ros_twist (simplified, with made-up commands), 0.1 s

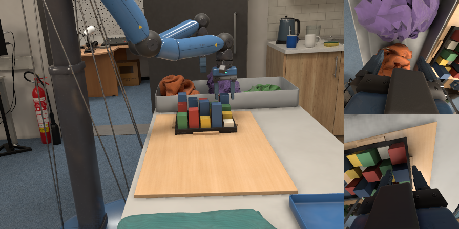R 528 1 113, 0 0 -100, 100 -1 0, 55. L 454 282 185, 0 0 -100, 0 -100 0, 94. Base. Camera 382 -1309 480, -6 95 -32, 100 4 -6

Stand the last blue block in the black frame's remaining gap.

right_twist: {linear: {x: 0.001, y: 0.002, z: 0.024}, angular: {x: 0.00, y: 0.00, z: 0.00}}
right_gripper: {position: 0.055}
left_twist: {linear: {x: 0.000, y: 0.000, z: 0.000}, angular: {x: 0.00, y: 0.00, z: 0.00}}
left_gripper: {position: 0.094}
cmd_vel: {linear: {x: 0.000, y: 0.000}, angular: {z: 0.00}}
